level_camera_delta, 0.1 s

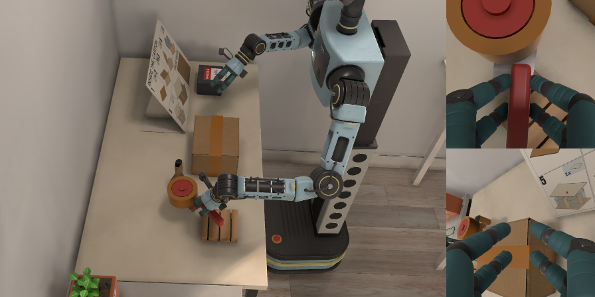R 53 1380 1470, -64 57 -51, -4 64 77, 20, tips 19 -18 131, 19 18 131, -19 18 131, -19 -18 131. L 23 1490 992, -29 91 29, 75 3 66, 15, tips 18 15 130, 19 -16 131, -19 -17 130, -19 14 130. Base. Camera 1609, 4 77 64, 100 -6 0

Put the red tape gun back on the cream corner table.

R500500500500500500499t500500499i500500500m500500500r500500500 L500499500501500501485t500475488i500541471m500541471r500463477 B518551438
